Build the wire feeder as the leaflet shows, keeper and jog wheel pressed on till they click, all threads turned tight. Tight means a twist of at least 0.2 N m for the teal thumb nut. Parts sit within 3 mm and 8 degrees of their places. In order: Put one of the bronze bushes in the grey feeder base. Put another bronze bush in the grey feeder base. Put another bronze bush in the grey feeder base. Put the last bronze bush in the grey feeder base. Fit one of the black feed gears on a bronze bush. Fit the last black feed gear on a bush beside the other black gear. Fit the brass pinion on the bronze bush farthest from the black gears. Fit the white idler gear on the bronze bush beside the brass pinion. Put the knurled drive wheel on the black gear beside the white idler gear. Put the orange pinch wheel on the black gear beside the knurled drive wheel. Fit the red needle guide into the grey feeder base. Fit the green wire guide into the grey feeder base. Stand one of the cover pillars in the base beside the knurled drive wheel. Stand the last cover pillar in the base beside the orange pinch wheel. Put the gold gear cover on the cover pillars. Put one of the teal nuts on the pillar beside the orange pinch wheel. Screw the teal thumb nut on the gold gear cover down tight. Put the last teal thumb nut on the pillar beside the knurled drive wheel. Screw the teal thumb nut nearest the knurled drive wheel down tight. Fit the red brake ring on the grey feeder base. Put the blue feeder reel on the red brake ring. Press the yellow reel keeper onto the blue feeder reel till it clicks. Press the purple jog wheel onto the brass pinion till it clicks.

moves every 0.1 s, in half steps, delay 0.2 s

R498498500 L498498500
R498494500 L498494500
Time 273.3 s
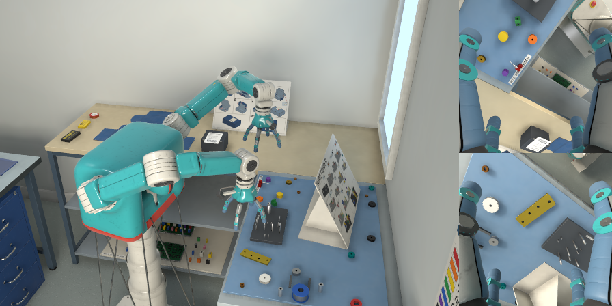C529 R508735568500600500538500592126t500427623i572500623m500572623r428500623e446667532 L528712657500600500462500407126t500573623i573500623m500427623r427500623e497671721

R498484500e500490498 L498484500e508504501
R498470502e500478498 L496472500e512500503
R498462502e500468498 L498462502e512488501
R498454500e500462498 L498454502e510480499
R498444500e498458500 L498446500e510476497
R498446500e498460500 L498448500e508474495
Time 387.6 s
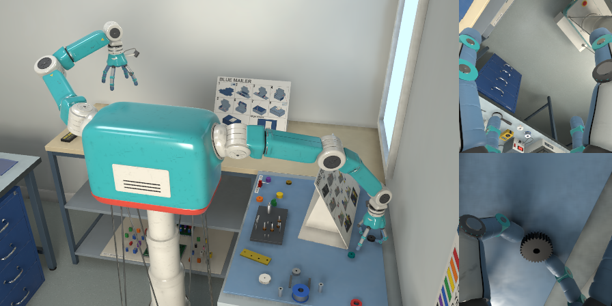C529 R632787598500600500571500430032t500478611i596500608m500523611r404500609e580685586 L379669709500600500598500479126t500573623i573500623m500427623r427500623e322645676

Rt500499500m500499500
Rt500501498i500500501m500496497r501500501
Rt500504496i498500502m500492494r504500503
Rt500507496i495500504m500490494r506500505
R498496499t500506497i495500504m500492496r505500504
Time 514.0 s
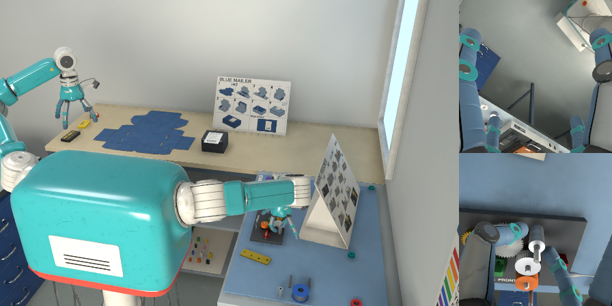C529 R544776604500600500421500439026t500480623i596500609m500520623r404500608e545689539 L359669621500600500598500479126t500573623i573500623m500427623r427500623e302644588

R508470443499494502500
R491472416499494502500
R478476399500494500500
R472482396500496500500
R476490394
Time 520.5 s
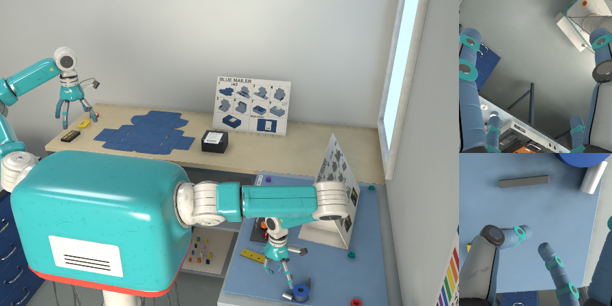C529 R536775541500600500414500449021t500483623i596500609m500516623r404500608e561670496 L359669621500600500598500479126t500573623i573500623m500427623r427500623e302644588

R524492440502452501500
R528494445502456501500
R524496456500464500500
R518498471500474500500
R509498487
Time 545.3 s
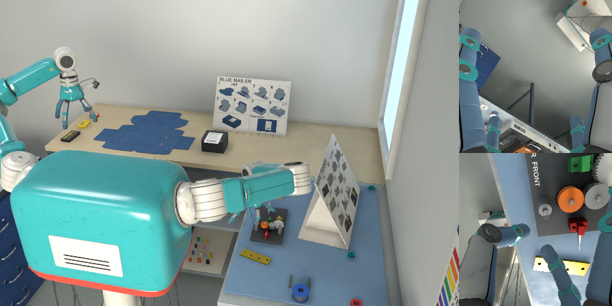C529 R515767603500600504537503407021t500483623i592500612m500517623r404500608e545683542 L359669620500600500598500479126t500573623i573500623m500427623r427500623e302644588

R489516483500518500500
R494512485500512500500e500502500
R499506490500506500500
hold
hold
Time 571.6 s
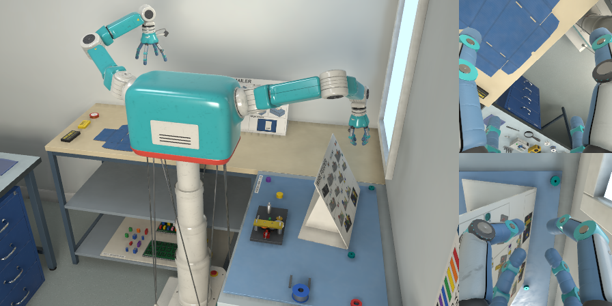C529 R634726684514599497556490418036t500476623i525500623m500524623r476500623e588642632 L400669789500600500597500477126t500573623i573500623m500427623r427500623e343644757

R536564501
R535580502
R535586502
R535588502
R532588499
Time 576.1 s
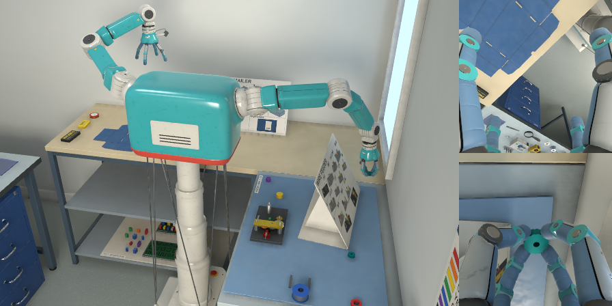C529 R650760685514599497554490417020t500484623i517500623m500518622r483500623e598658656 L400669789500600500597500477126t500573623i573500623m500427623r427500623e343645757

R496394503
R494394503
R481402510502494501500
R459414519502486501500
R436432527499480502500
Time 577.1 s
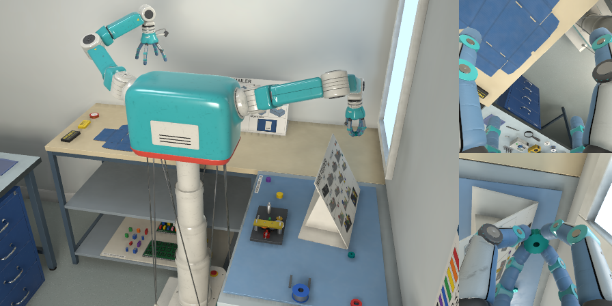C529 R626717696514599498561489422020t500484623i517500623m500518622r483500623e589643634 L400669789500600500597500477126t500573623i573500623m500427623r427500623e343645757

R450462526502516501500
R463470523
R476480515
R489492508499500502500
R497496501
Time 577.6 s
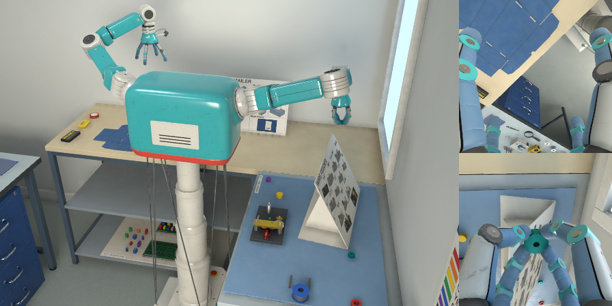C529 R616709702514599497554490416020t500484623i517500623m500518622r483500623e589642635 L400669789500600500597500477126t500573623i573500623m500427623r427500623e343645757

hold
hold
B498500500
B492500500
B485500500
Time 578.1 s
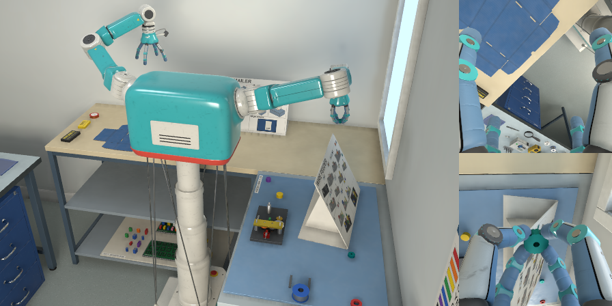C529 R615709702513599497554490416020t500484623i517500623m500518622r483500623e589642635 L400669789500600500597500477126t500573623i573500623m500427623r427500623e343645757

B477500500
B468500500
B461500500
B454500499
B448500499
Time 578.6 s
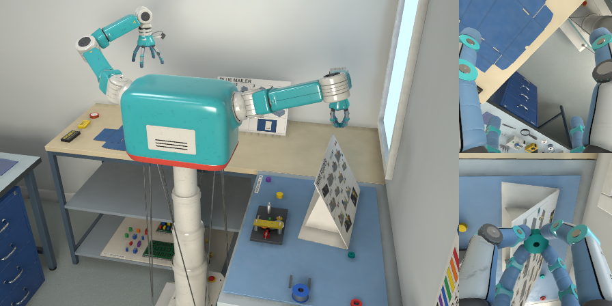C529 R612709688513599497554490416020t500484623i517500623m500518622r483500623e585642620 L396669774500600499597500477126t500573623i573500623m500427623r427500623e339645742

B442500499
B438500499
B434500499
B432500499
B430500499
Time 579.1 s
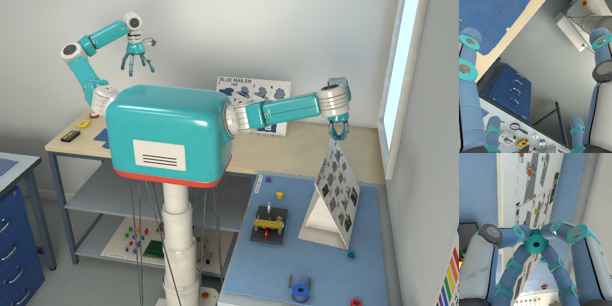C529 R604709656513599497554490416020t500484623i517500623m500518622r483500623e578642589 L389669743500600500597500477126t500573623i573500623m500427623r427500623e332645711

B430500499
B432500499
B433500499
B436501499
B439501499
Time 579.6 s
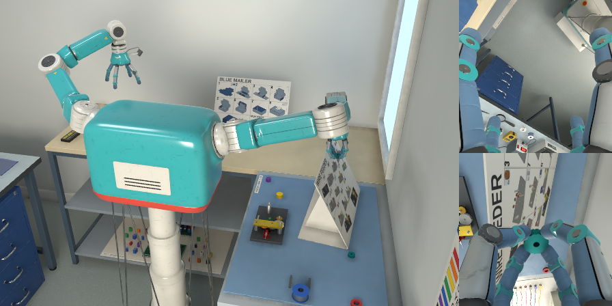C529 R595709619513599497554490416020t500484623i517500623m500518622r483500623e569642553 L380668706500600500597500477126t500573623i573500623m500427623r427500623e323645674

B444500500
B450500501
B457500501
B464500501
B471500501
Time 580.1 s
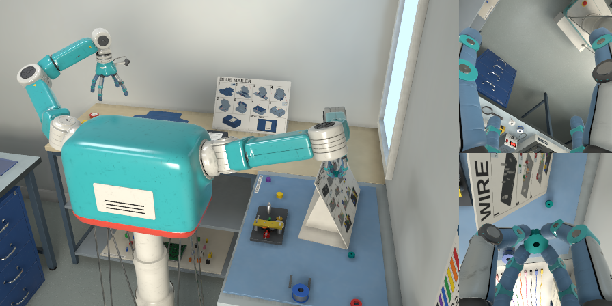C529 R588709590513599497554490416020t500484623i517500623m500518622r483500623e562642523 L373668677500600500597500477126t500573623i573500623m500427623r427500623e316645646

B480500501
B488500501
hold
hold
hold
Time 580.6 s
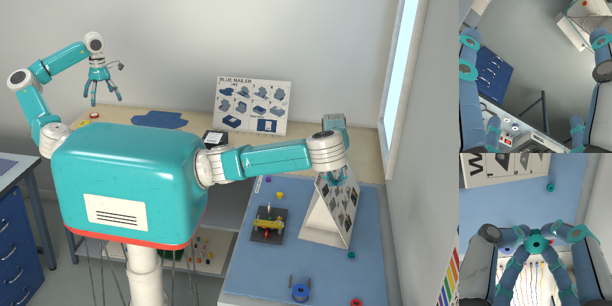C529 R586709581513599497554490416020t500484623i517500623m500518622r483500623e559642514 L371668668500600500597500477126t500573623i573500623m500427623r427500623e314645637

Ri485500492m499484492
hold
hold
hold
R480506499500488500500 B500500500
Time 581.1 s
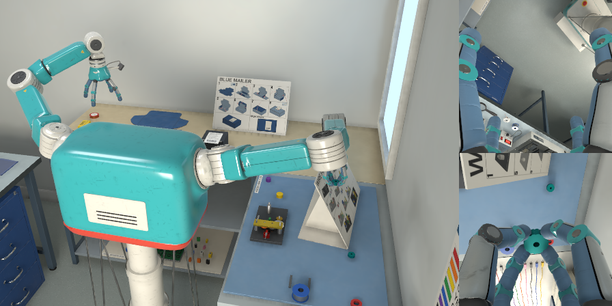C529 R586709581513599497554490416020t500484623i517500623m500518622r483500623e559642514 L371669668500600500597500477126t500573623i573500623m500427623r427500623e314645637

R459514497500472500500
R436520501500458500500
R422526511502446501500
R414532523502440501500
R410540530499440502500m499485492
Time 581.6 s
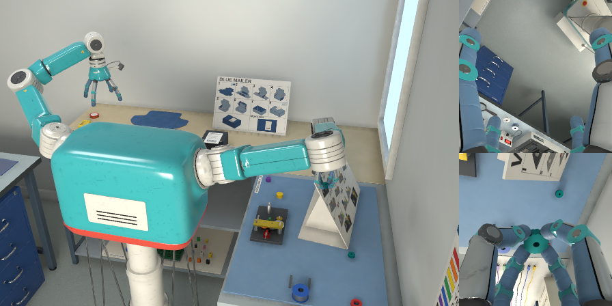C529 R571715583514599502580490440020t500484623i517500623m500518622r483500623e558642512 L371669668500600500597500477126t500573623i573500623m500427623r427500623e314645637

R415552535499448502500m499485492
R420564537502456501500m499485492
R426570538502462501500i485500493m499485493
R431574538500466500500m499485493
R431574537500468500500m499485493
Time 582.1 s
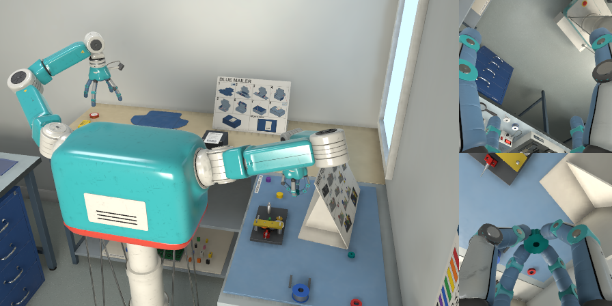C529 R551730592512599507597490478020t500484623i517500623m500517622r483500623e564647525 L371669668500600500597500477126t500573623i573500623m500427623r427500623e314645637

R431574537502468501500m499485492
R433574537502466501500m499485492e510558593
R434572536500468500500m499485492e502560596
R440562534500472500500m499485493e498556582
R447556529500474500500m499485493
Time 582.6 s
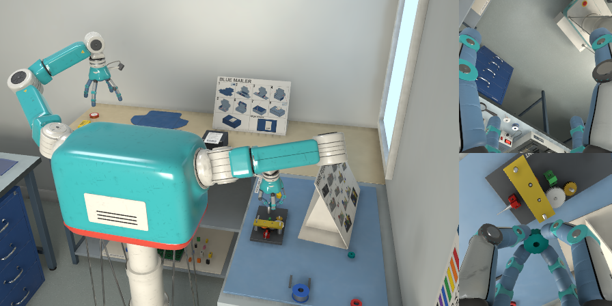C529 R532751603509599510599490509020t500484623i517500623m500517622r483500623e569662550 L371669668500600500597500477126t500573623i573500623m500427623r427500623e314645637

R459544522502480501500m499485493
R470532514502486501500m499485492
R485514508500492500500m499485492
Rm499485492
Rm498485493
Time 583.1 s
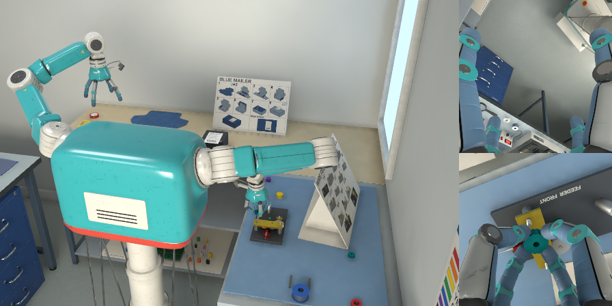C529 R522762609507599511596490525020t500484623i517500623m500517622r483500623e567673563 L371669668500600500597500477126t500573623i573500623m500427623r427500623e313644637

R501496498502500501500m498485493
Rm498485493
Rm498485493
R499500497m498485492
R498508495m498485492
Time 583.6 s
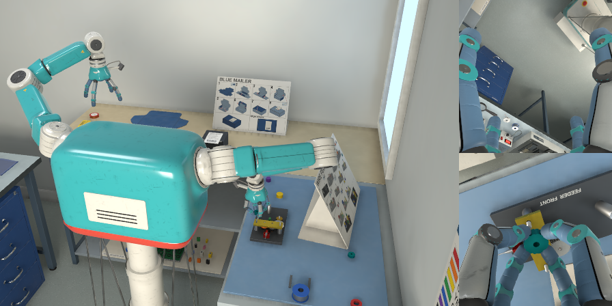C529 R522762609507599512596490525020t500484623i517500623m500517622r483500623e567673563 L371669668500600500597500477126t500573623i573500623m500427623r427500623e313644637

R497516494m498485492
R498518495m498485493
R500516496m498485493
R499512497m498485493
R498508499m498485493
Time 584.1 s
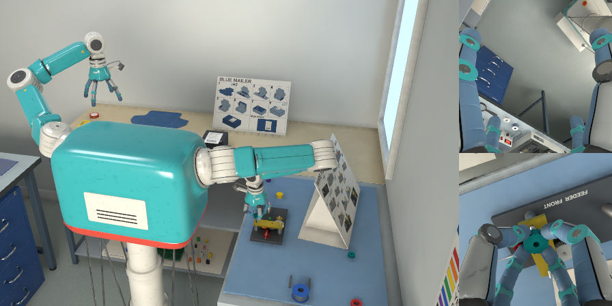C529 R522767608507599512596490525020t500484623i517500623m500517622r483500623e567675563 L371669668500600500597500477126t500573623i573500623m500427623r427500623e313644637

R498508499m498485493
R501510498m498485493
R501508498m498485493
R501506498m498485492
Rm498485492
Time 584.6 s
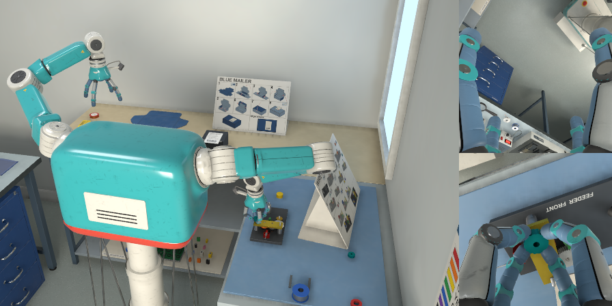C529 R522770608507599512596490525020t500484623i517500623m500518622r483500623e566678564 L371669668500600500597500477126t500573623i573500623m500427623r427500623e313644637

Rm498485492
Rm498485492
Rm498485492
Rt500508497i488500495m499488495r512500495
Rt500503499i496500499m500496499r504500499
R499498497500498500500t500499500i501500500m500501500r499500500
Rt500498500i502500500m500502500r498500500
R501498498498496499500t500497499i503500499m500503499r497500499
R500498500494484503500
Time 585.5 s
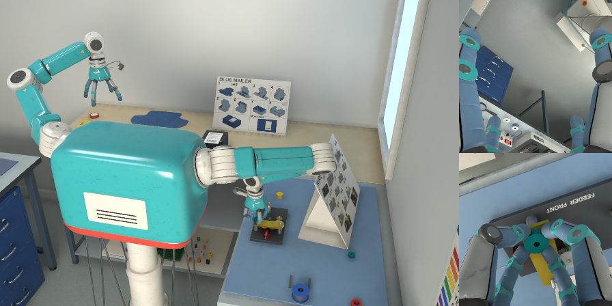C529 R522770608507599512596490526023t500483623i519500624m500519623r482500623e566678564 L371669668500600500597500477126t500573623i573500623m500427623r427500623e313644637

R500496500487472507500t500498500m500501500r498500500
R502496501485468508500i501500500r498500500
R502496501486468506500t500498501r498500501
R502496501489480503500m500500501
Ri501500500
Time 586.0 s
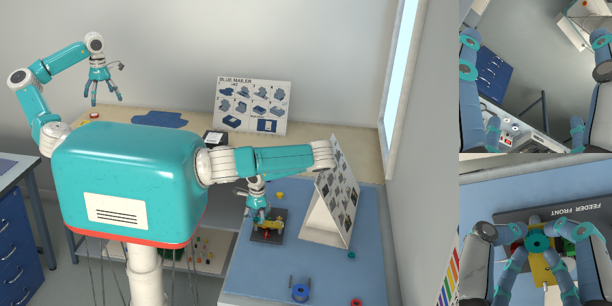C529 R522770608500600502587499549029t500479623i521500623m500521622r479500623e566675566 L371669668500600500597500477126t500573623i573500623m500427623r427500623e313644637

R499498497500498500500t500499500m500501500
Rm500501500
hold
Rt500504500i497500500m500496500r504500500
R500498500500502500500t500505500i496500500r505500500
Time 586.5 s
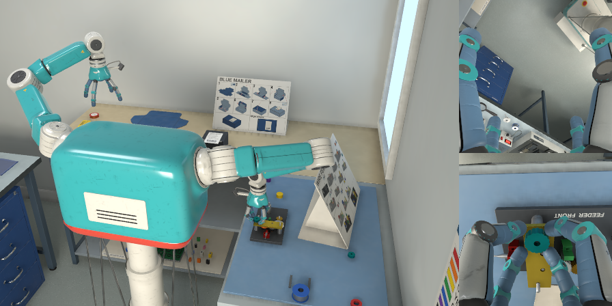C529 R522770608500600500586500552031t500478623i522500623m500522623r478500623e566675567 L371669668500600500597500477126t500573623i573500623m500427623r427500623e313644637

Rt500505500m500495500r505500500
R498496499500502500500t500505500i496500500m500495500r506500500
R499498497t500502499i497500499m500497499r503500499
R501500498500504500500t500506497i491500496m500490495r509500495
R501500498500512500500t500510494i485500492m500484491r515500491
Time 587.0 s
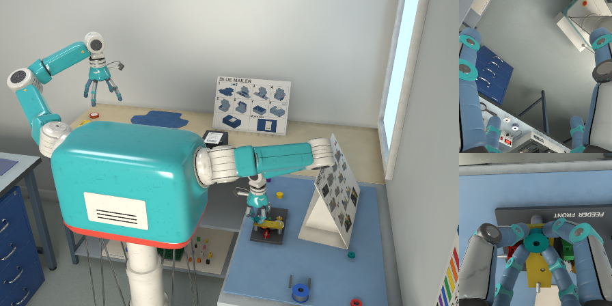C529 R522770608500600500586500551023t500483624i519500623m500519624r483500624e566675567 L371669668500600500597500477126t500573623i573500623m500427623r427500623e313644637

R498500499500546500500t500511494i484500492m500484491r516500491e499504502
R498498499500580500500r515500492
R499498497498596499500
R501498498499600497500
R501498498499600497500m500485493r514500493
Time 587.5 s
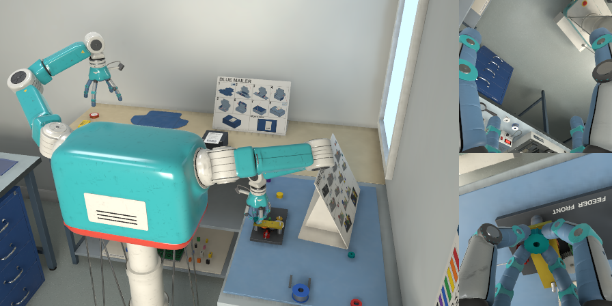C529 R522770608500600500600500501020t500484622i518500622m500517622r484500622e566677566 L371669668500600500597500477126t500573623i573500623m500427623r427500623e314644637

R501498498500600500500e501508494
R501498498500600500500
R501498498498600499500
R501498498498602499500
R501498498499602497500
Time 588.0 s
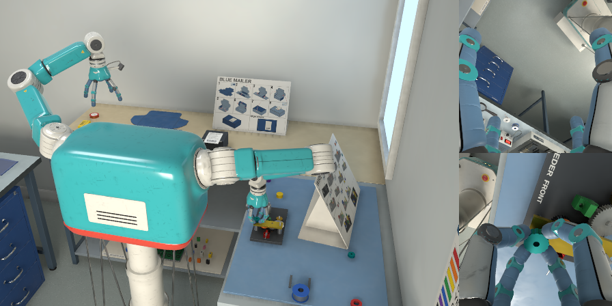C529 R522770608500600500559500419021t500484622i518500622m500517622r484500622e566680564 L371669668500600500597500477126t500573623i573500623m500427623r427500623e314645637

R502498496499600497500
R502498496500600500500e500510491
R502498496500600500500
R500498496498600499500
R500498496498600499500
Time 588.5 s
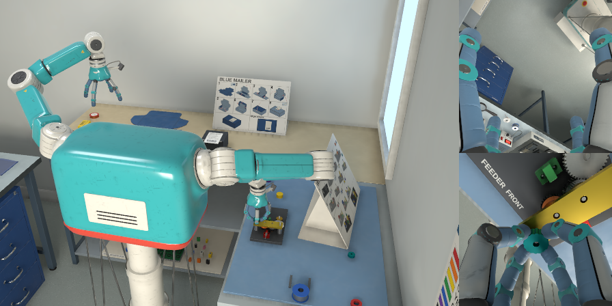C529 R522770609499600500477500403021t500483622i518500622m500517622r484500623e566684561 L371669668500600500597500477126t500573623i573500623m500427623r427500623e314645637

R500498496498600499500e499512493
R500496496498600499500
R500496496498600499500
R500498496498600499500
R498498495498600499500e499510493
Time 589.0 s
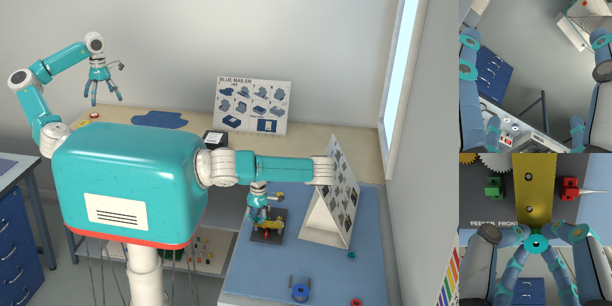C529 R522770609500600500407500462021t500484622i517500622m500517623r484500623e566688558 L371669669500600500597500477126t500573623i573500623m500427623r427500623e314645637

R497496496500602500500
R497496496500594500500
R497496496498558499500
hold
R497496496500502500500
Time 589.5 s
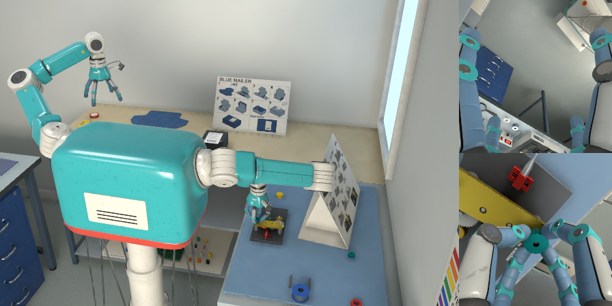C529 R522770609500600500414500551021t500484622i517500622m500517623r484500623e566691556 L371669668500600500597500477126t500573623i573500623m500427623r427500623e313644637

hold
Rt500507496i489500495m500488494r512500494
Rt500502499i496500499m500496499r504500499
Rt500499500i501500500m500501500r499500500
R497496496500496500500t500498500i502500500m500502500r498500500
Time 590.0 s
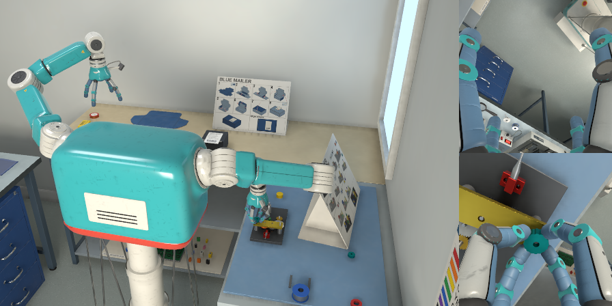C529 R522770609500600500415500552021t500483622i518500622m500518623r483500623e566691556 L371669668500600500597500477126t500573623i573500623m500427623r427500623e313644637

R499498497500488500500t500497500i503500500m500503500r498500500
R498498499500454500500
R498498499502418501500t500499500i501500500m500501500r499500499
R499498497502400501500e503480511
R501496498502396501500
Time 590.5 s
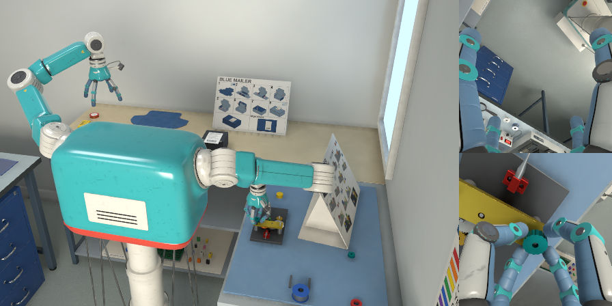C529 R522770608500600500405500530028t500480623i521500623m500521623r480500623e566690557 L371669668500600500597500477126t500573623i573500623m500427623r427500623e313644637

R500496500500398500500
R500498500500396500500t500499500r499500500
R500498500499396502500m500501500
R501496498500396500500i501500500e501480512
R499496497502398501500t500499500
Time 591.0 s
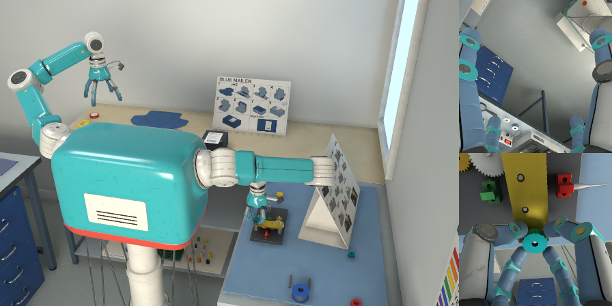C529 R522770608500600499429500430029t500479623i521500623m500521623r479500622e566686560 L371669668500600500597500477126t500573623i573500623m500427623r427500623e314645637

R498498499502398501500
R499498497502396501500r499500500
R501498498502396501500t500499501i501500501r499500501
R501498498500398500500
R500498500500398500500e499482515
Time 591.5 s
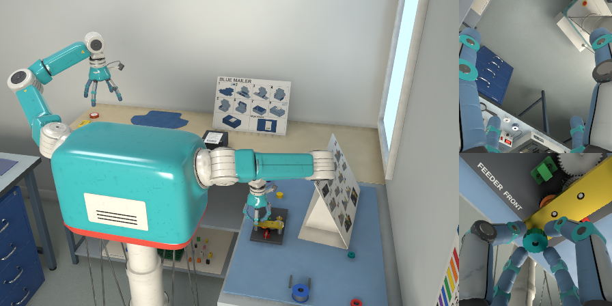C529 R522770608500600500510500400030t500478623i521500623m500522623r478500623e566682562 L371669668500600500597500477126t500573623i573500623m500427623r427500623e314645637

R498498499499398502500
R498496499499396502500
R501496498502398501500
R501498498502398501500
R499498497502398501500
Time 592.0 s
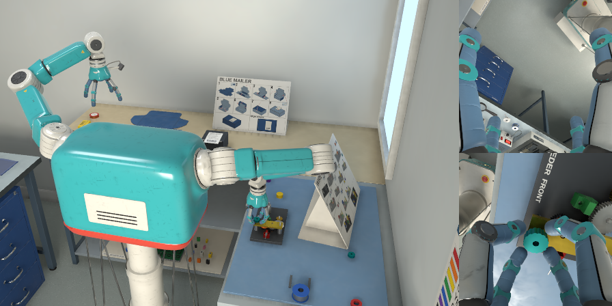C529 R522770608500600500588500453031t500477623i522500624m500522623r478500623e566678565 L371669668500600500597500477126t500573623i573500623m500427623r427500623e314645637

R498496499502396501500e496486512
R501498498500396500500
R500498500500396500500
R499498497499396502500
R498496499501396503500
